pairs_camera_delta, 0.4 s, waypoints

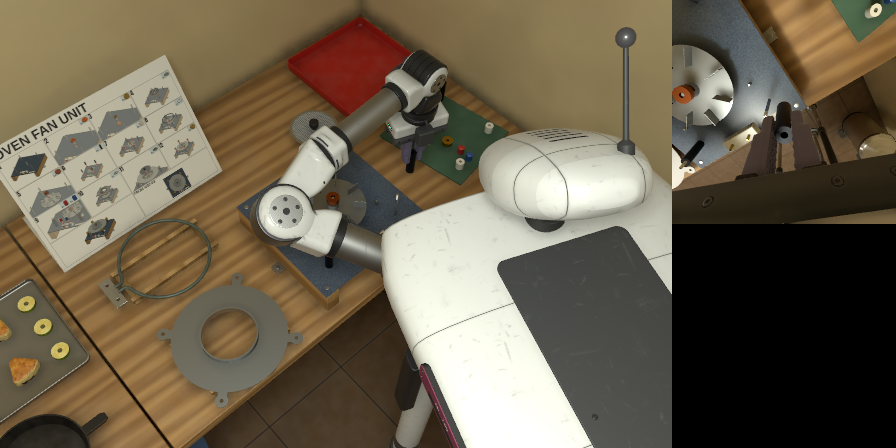R 153 -139 1412, -1 56 83, 93 -30 21, 16. Base. Camera 1311, 0 -56 -83

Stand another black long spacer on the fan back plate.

position x=-22 y=+40 z=-2 rotation rx=-0.4 ry=+0.1 rz=+0.0 grip=-16 | base forward=+0 left=+0 turn_left=+0.0
